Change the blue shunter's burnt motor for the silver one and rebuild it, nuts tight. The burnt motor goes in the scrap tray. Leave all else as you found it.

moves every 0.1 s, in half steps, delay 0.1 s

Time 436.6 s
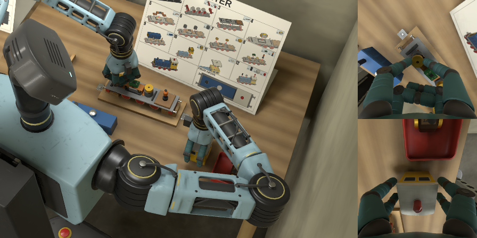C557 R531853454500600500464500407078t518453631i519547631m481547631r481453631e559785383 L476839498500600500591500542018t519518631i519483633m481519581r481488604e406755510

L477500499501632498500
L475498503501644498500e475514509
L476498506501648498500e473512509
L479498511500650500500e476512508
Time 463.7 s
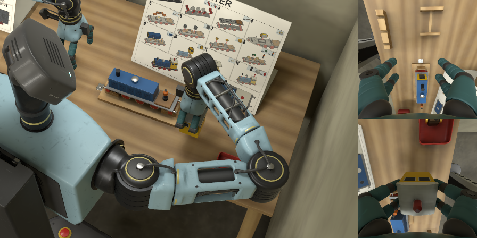C557 R522829467500600500464500407049t519467621i519532621m481532620r481467621e558780403 L442820509501600500537500593080t519548631i519452631m481452631r481548631e366751506

R428460601 Le503496499
R434472592
R444484577
R458498559
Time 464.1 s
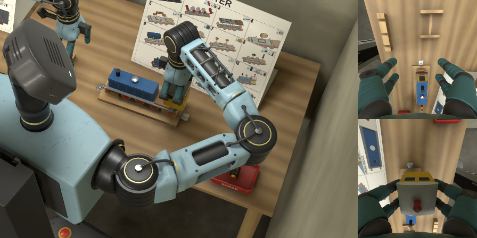C557 R511823483500600499464499407049t519467621i519532621m481532620r481467621e551777421 L441820509500600500537500593080t519548631i519452631m481452631r481548631e366751506

R472508538
R483512521
R492510510
hold
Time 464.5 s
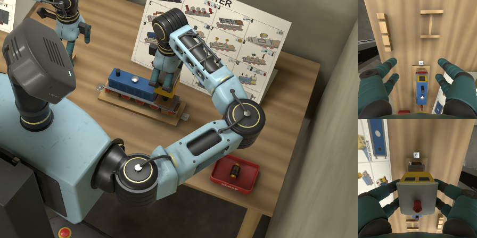C557 R506823489501600499464500407049t519467621i519532621m481532620r481467621e548777426 L441820509500600500537500593080t519548631i519452631m481452631r481548631e366750506

hold
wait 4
R501498496
hold
hold
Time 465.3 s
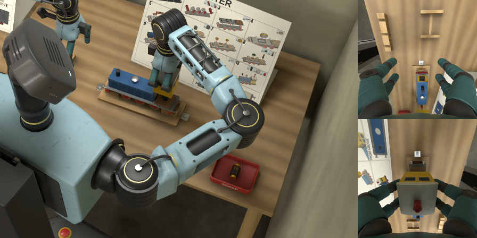C557 R506824490500600500464500407049t519467621i519532621m481532620r481467621e548778426 L441820509500600500537500593080t519548631i519452631m481452631r481548631e366750506

hold
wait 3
R499510497
R499522497
R499538497
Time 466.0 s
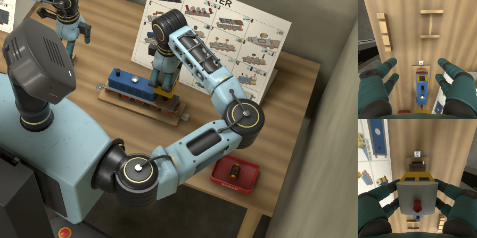C557 R506826490500600500464500407049t519467621i519532621m481532620r481467621e548778426 L441820509500600500537500593080t519548631i519452631m481452631r481548631e366750506

R499548497
R499552497
R501548498
R501538498
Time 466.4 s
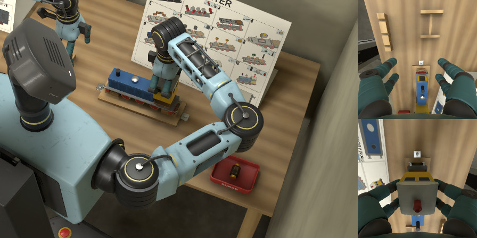C557 R506834490500600500464500407049t519467621i519532621m481532620r481467621e548782426 L441820509500600500537500593080t519548631i519452631m481452631r481548631e366750506

R501528498
R500518496
hold
R499506497
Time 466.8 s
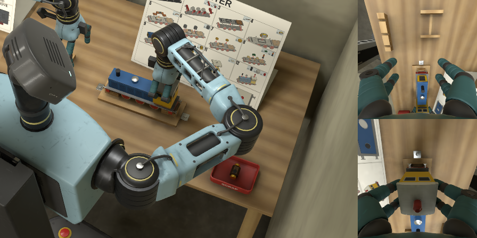C557 R506838490500600500464500407049t519467621i519532621m481532620r481467621e548784425 L441820509500600500537500593080t519548631i519452631m481452631r481548631e366750506

R499504497
R499506497
R501506498
R501506498
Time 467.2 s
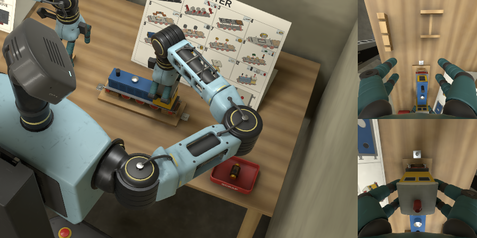C557 R506839490500600500464500407049t519467621i519532621m481532620r481467621e548784425 L441820509500600500537500593080t519548631i519452631m481452631r481548631e366750506

R501506498
hold
hold
hold
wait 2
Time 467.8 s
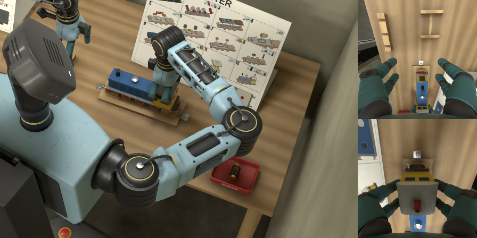C557 R506839490501600500464500407050t519467621i519533622m481533620r481467621e548784425 L441820509500600500537500593080t519548631i519452631m481452631r481548631e366750506

hold
Rt500513497i500480494m500480493r500521493
Rt500499500i500499500m500499500r500499500
Rt500498505i500502505m500502505r500498505
Rt500498508i500503509m500503509r500497509
Rt500491510i500509510m500509511r500491510
Rt500489508i500512507m500512509r500489508
Rt500491503i500510502m500510503r500491503
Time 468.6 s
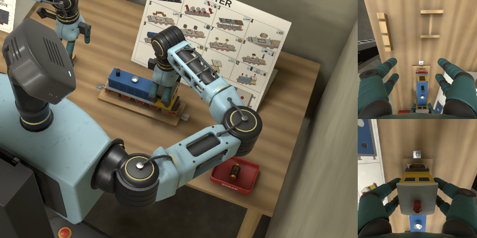C557 R506840490500600500464500407064t519460631i519540631m481540630r481460630e548785425 L441820509500600500537500593080t519548631i519452631m481452631r481548631e366751506

Rt500495500r500495500
Rt500498498
Rr500498499
Ri500501500
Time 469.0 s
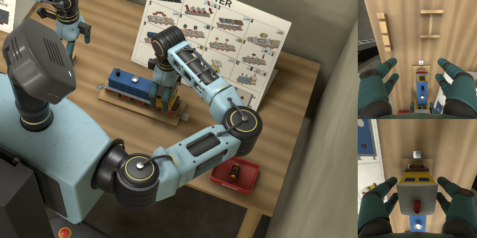C557 R506840490500600500464500407079t519452631i519547631m481547631r481452631e548785425 L441820509500600500537500593080t519548631i519452631m481452631r481548631e366750506

Rm500501500
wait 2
R499492497
R499480497
R499464497
R499452497
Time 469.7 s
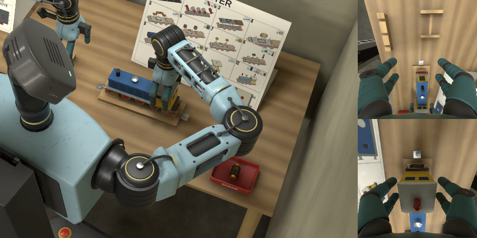C557 R506837490500600500464500407079t519452631i519548631m481548631r481452631e548784425 L441820509500600500537500593080t519548631i519452631m481452631r481548631e366750506

R501444498
R501440498
R501436496
R504432491
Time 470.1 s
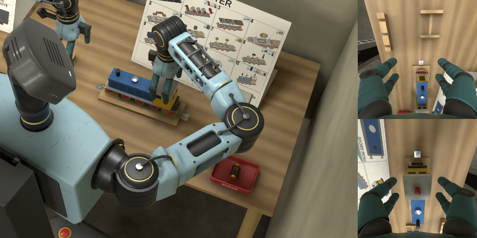C557 R506828490500600500464501407079t519452631i519548631m481548631r481452631e548780425 L441820509500600500537500593080t519548631i519452631m481452631r481548631e366750506

R517428472
R537428444e528468451
R554438416499498502500
R565454399
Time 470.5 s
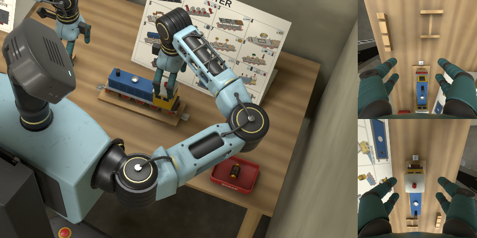C557 R511817483500600501465501406079t519452631i519548631m481548631r481452631e552775419 L441820509500600500537500593080t519548631i519452631m481452631r481548631e366751506

R565468399
R556482412
R541490432
R530496450
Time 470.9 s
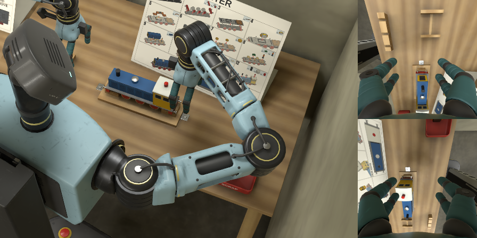C557 R521812469499600501465501406079t519452631i519548631m481548631r481452631e558775404 L442820509500600500537500593080t519548631i519452631m481452631r481548631e366751506

R519498467
hold
R504500491498500499500
hold
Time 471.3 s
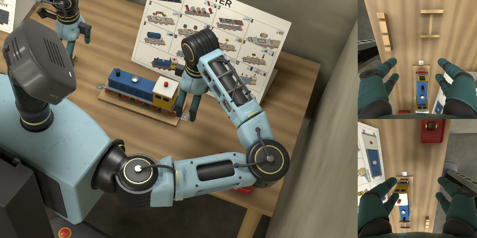C557 R523812465499600500465500406079t519452631i519548631m481548631r481452631e559775399 L442820509500600500537500593080t519548631i519452631m481452631r481548631e366751506

hold
hold
hold
hold
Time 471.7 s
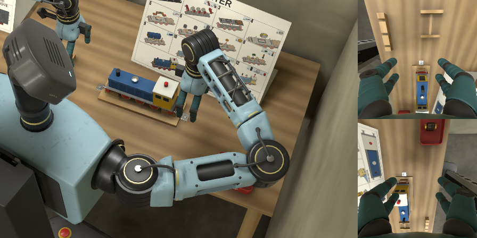C557 R523812465500600500465500406079t519452631i519548631m481548631r481452631e559775399 L442820509500600500537500593080t519548631i519452631m481452631r481548631e366751506

hold
hold
hold
hold
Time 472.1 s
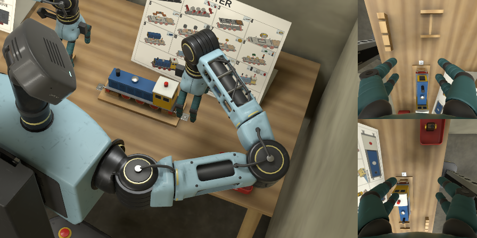C557 R523812465500600500465500406079t519452631i519548631m481548631r481452631e559775399 L442820509500600500537500593080t519548631i519452631m481452631r481548631e366751506

done
